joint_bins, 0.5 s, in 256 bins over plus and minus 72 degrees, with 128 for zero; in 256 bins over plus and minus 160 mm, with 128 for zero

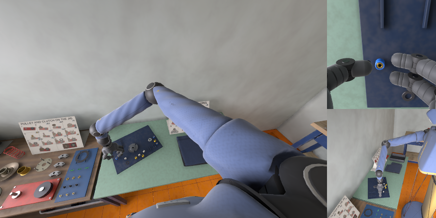R joints 78 -8 -119 80 -61 -7 -104, 624 244 822, 0 0 -100, 21 -98 0, 26, tips 0 -25 159, 15 23 160, -15 24 161. Torso joints 914. Base. Camera 137 -25 1734, 69 -21 -69, -29 -96 0

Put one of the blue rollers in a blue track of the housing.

124 127 125 122 131 127 125 44 128 128 128 128 128 128 128 128 128 128 128 128 128
